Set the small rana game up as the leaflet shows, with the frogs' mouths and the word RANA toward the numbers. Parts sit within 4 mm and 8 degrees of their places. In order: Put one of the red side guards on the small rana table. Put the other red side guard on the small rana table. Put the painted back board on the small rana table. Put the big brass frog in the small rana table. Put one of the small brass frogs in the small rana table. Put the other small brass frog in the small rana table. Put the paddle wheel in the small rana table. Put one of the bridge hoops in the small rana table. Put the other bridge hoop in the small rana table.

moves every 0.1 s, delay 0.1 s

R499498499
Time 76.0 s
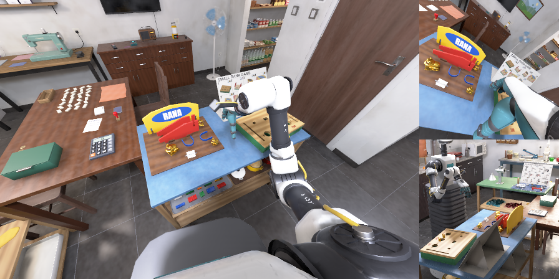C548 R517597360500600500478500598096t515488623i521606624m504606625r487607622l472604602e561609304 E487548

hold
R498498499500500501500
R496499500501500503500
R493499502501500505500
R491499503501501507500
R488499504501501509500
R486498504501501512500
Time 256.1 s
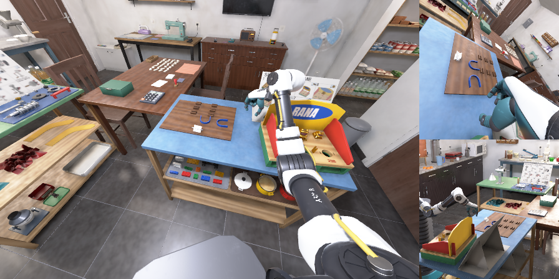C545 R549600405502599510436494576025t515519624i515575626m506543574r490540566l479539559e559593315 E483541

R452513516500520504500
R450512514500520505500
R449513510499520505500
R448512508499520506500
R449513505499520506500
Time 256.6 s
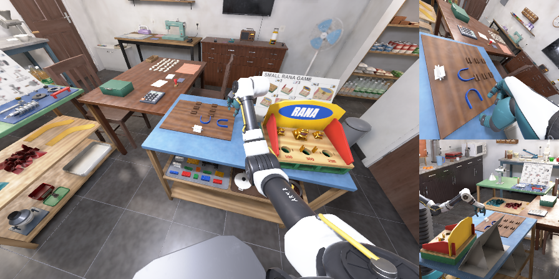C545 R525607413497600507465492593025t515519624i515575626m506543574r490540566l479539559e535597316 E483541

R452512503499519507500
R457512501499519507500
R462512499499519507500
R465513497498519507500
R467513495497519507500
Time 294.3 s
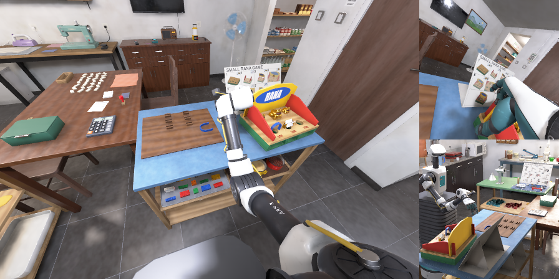C545 R529593414506589545521454586058t515497624i515596625m506543574r490540566l479539559e528608306 E483541

R468513508493491483500
R468515507493491483500
R469516506493490484500
R469518504493490484500
R470521503493490484500
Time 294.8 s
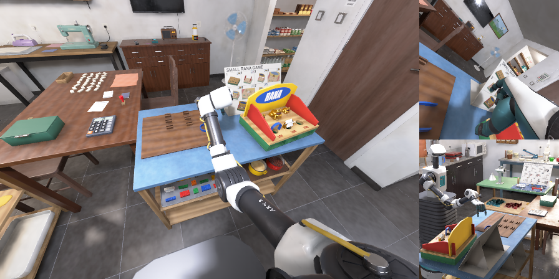C545 R515602418525590537495463593058t515497624i515596625m506543574r490540566l479539559e516602307 E483541

R470523502493490485500
R471525501492489485500
R472525499493489485500
R473527497493489484500
R474526494494489484500
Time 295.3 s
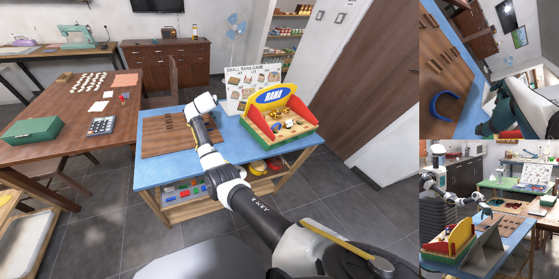C545 R502614418542585531471480594058t515497624i515596625m506543574r490540566l479539559e508599307 E483541

R475524492495489484500
R476521489496489484500
R477519488497489484500
R480514489498491486500
R484510490499493489500
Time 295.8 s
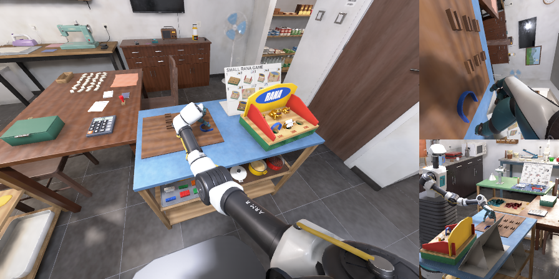C545 R492625414558574535452497588058t515497624i515596625m506543574r490540566l479539559e502599303 E483541

R492508494500496493500
R499508498500498497500
R502505500
R501502500
hold
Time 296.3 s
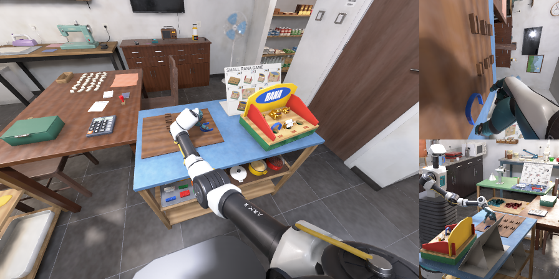C545 R490628413561571537448500586058t515497624i515596625m506543574r490540566l479539559e501600302 E483541

hold
hold
R503504500500499500500
R507511501500498500500
R509518502500498500500
R508518503500498500500
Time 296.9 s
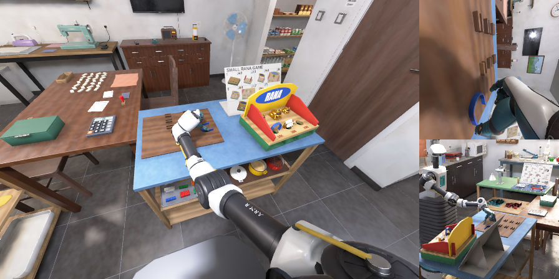C545 R492632414560571538447500585058t515497624i515596625m506543574r490540566l479539559e503601302 E483541

R506515502
R504510501
R501504500
hold
R500498499
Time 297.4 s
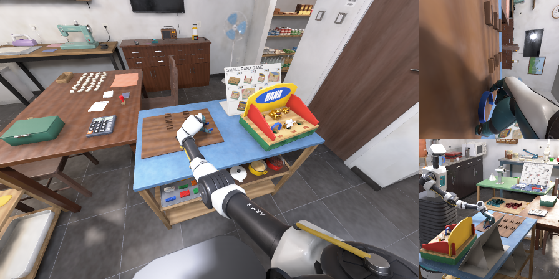C545 R494638415559571538446500584058t515497624i515596625m506543574r490540566l479539559e505601303 E483541

hold
Rt500505500i500495500
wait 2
Rt500504500i500496500
Rt500504500i500495500
Rt501505500
Rt501504500i501495500
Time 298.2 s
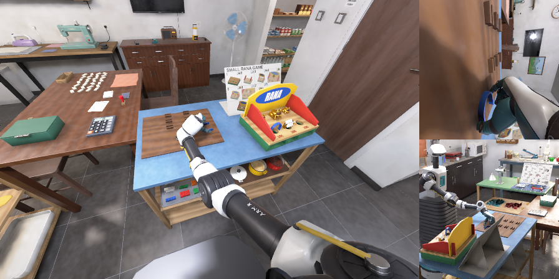C545 R494637415560571538446500584045t514505624i515588625m506543574r490540566l479539559e505601303 E483541

Rt501504500i501495500
Rt501505500i501495500
Ri500499500
Ri501495500
Rt501510500i501489500m500500497r500500497l500500498
Rt501515499i501484499
Rm500500497l501500497
R500496499t501516499i501484499m500500497r500500497
R500492499m500500497l501501498
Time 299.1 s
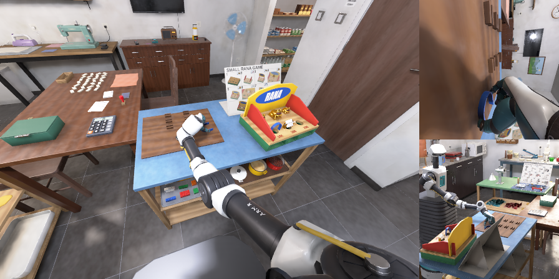C545 R494637415559571538446500584041t514508624i515584625m506543570r490540563l479539557e505601303 E483541

R499487499m500500497r500500497l500500498
R499484499m500500497r500500497l500500498
R499486498
Rm500500497r500501497l500501498
hold
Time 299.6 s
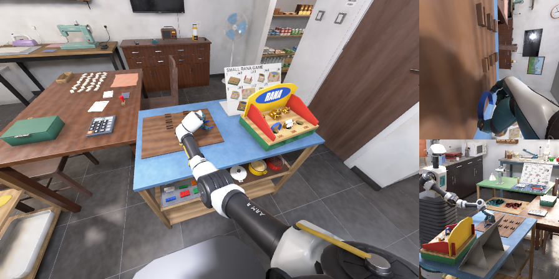C545 R494633415559571538446500584041t515508624i515584625m506544566r491540559l479540554e504601303 E483541

Rm500500497l500501498
Rm500501498r499501498
R500495499
R502487499501502503500
R505475499503505506500r500502499l500501499
R512462499504509510500
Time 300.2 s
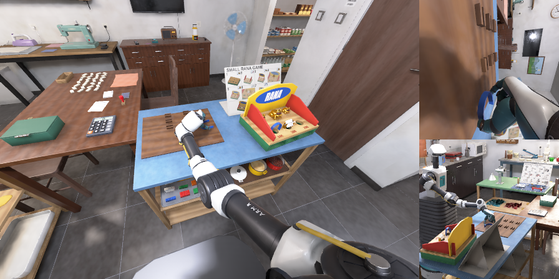C545 R495630415558572538447498585041t515508624i515584625m506544563r490542556l478541552e505601303 E483541

R519451499505511513500
R527446500505512516500
R533447501504513517500
R539450502504513516500
R543452502504512515500
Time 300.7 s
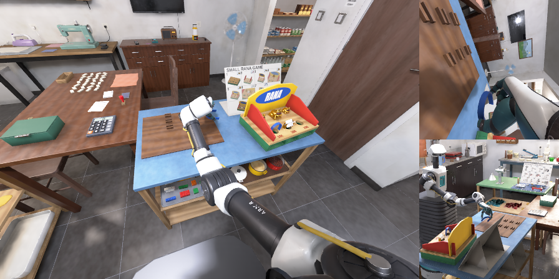C545 R506608416547582533467481592041t515508624i515584625m506545563r490543556l478542551e510600307 E483541

R546455502504512515500
R547457502504511515500
R548457501504511515500
R549459499504510515500
R551460497504510515500
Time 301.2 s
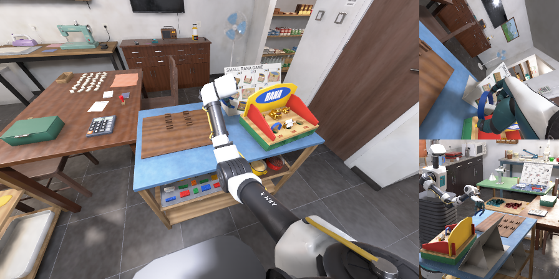C545 R528589417531590532491469595041t515508624i515584625m506545563r490543556l478542551e524596314 E483541

R553463496504510516500
R554468495505511516500
R557474495506512516500
R559482495508512515500
R559490495508512515500
